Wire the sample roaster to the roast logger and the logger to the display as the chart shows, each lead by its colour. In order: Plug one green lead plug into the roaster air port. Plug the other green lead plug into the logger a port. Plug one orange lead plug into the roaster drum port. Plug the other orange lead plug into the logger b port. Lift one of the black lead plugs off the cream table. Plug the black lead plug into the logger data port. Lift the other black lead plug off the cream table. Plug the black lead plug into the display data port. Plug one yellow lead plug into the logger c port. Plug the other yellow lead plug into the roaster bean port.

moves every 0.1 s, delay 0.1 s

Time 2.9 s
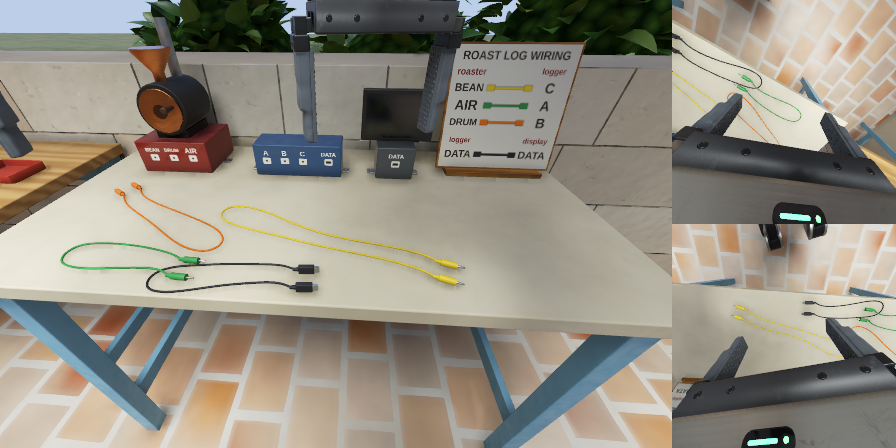C538 R508525318500600500403500477110e574482291 L405530312500600500403500477110e391491243 E487537

hold
R500497500 L500497500
R500491500e500491500 L500491500e500491500
R500482500e500482500 L500482500e500482500
R500476500e500477500 L500476500e500477500
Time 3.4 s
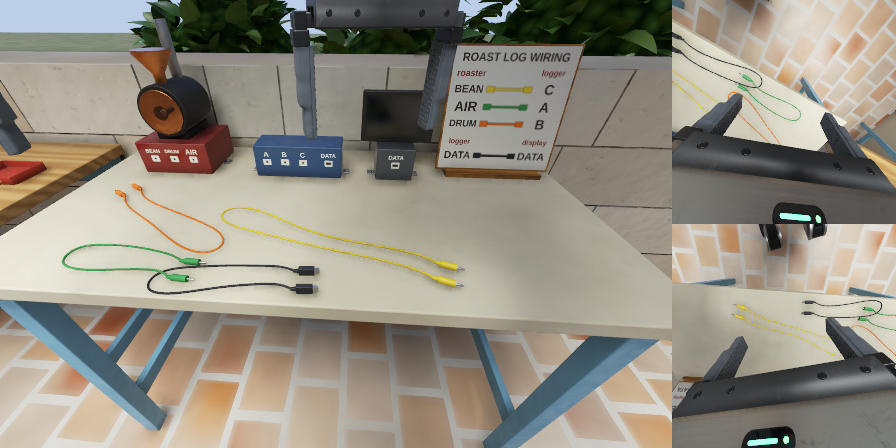C538 R508525318500600500403500477110e574483291 L405529312500600500403500477110e391492243 E487537

R500474500e499477500 L500474500e501477500
R500476500e499478500 L500475500e501477500
R500479500e500479500 L500478500e500479500
R500484500e501480500 L500485500e498481500
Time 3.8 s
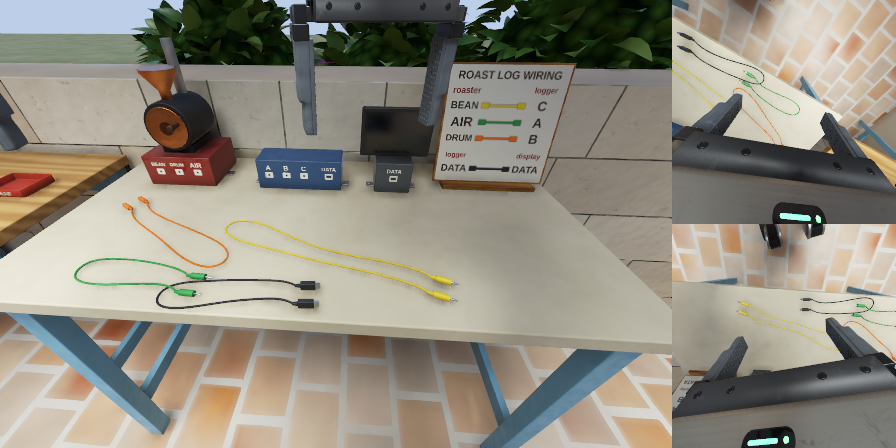C538 R508524318500600500403500477110e574482291 L405528312500600500403500477110e391490244 E487537

Re501487501 L500493500e498488499
R500499500
hold
hold
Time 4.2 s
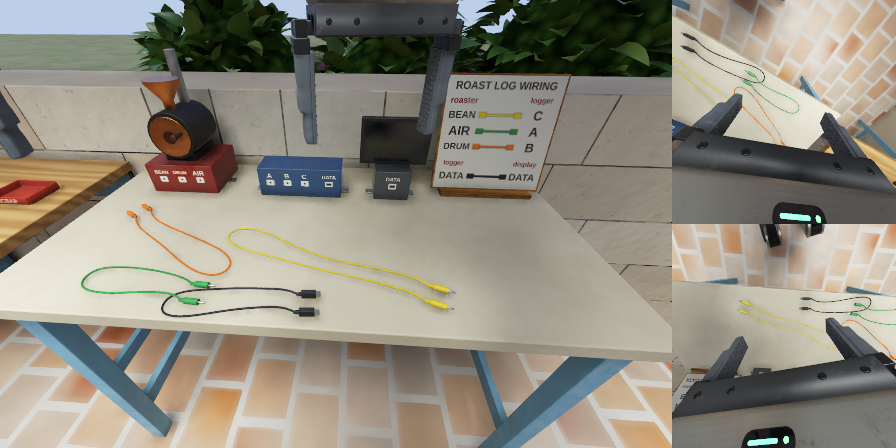C538 R508526318500600500403500477110e574482291 L405530312500600500403500477110e390491243 E487537

hold
hold
B507500494
B520500482
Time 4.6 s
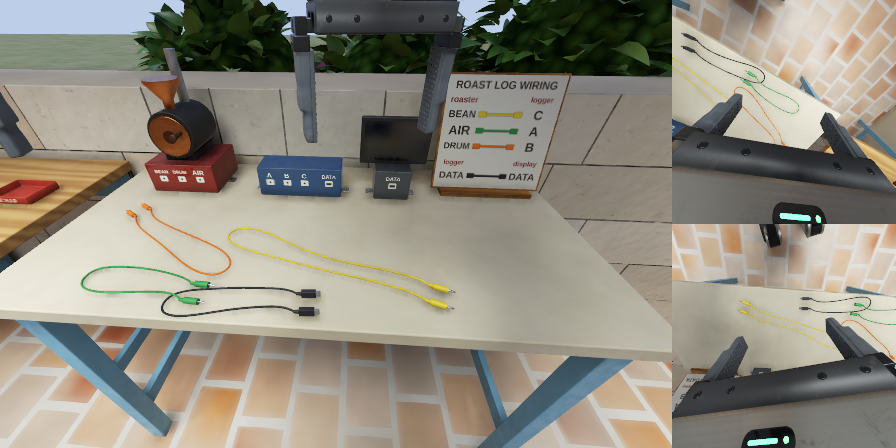C538 R508525318500600500403500477110e574482292 L405529312500600500403500477110e391491243 E487537

B535499468
L501502504 B547498458
R501501502 L501501503 B556497450
B560497447
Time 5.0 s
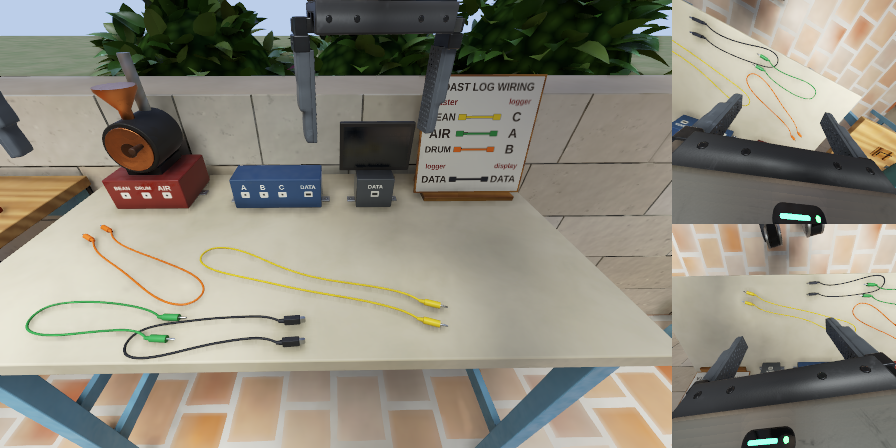C537 R508525318500600500403500477110e574482292 L406529312500600500403500477110e391491244 E487537

R501500501 B559497447
B553498452
B543499460
B530499472
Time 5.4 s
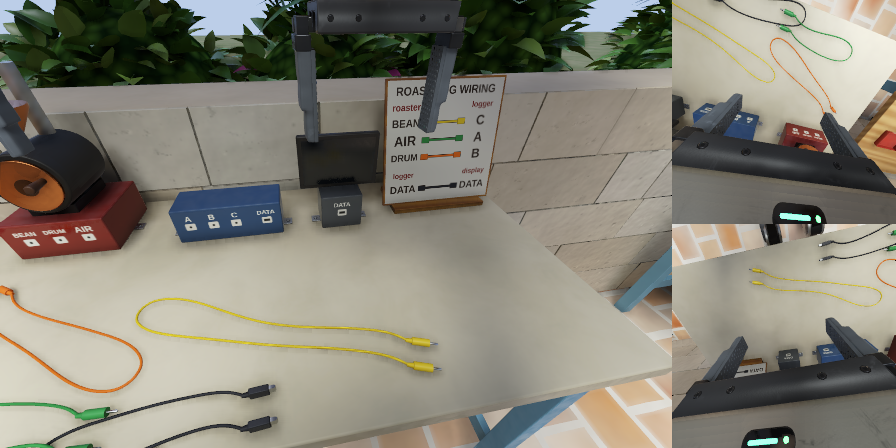C538 R508525318500600500403500477110e574482290 L406530312500600499403500477110e391491239 E487537

B516499486
R499499498 L500499497
hold
R499499498
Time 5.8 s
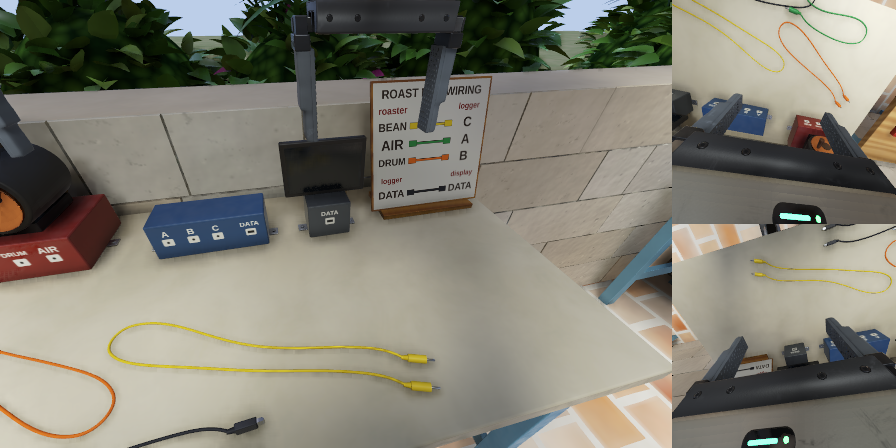C538 R508525318500600500403500477110e574482291 L406529312500600500403500477110e391491244 E487537

hold
hold
hold
hold
E510507
